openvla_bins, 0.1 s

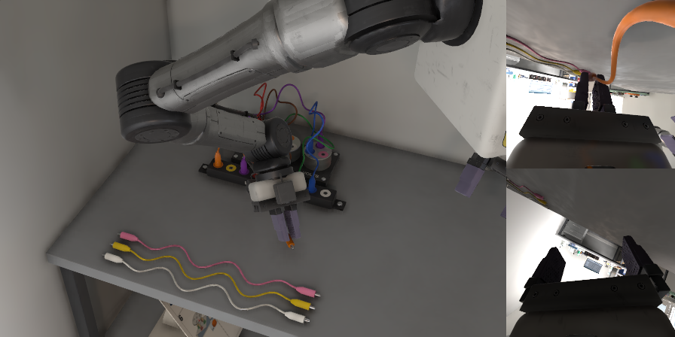R 402 55 1205, -47 88 8, 85 43 30, 94. L 64 117 1278, 23 97 0, 94 -23 25, 11. Base. Camera 1827, 0 -75 -66

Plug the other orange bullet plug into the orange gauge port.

128 128 128 128 128 128 255 125 113 121 145 119 129 0 128 128 128
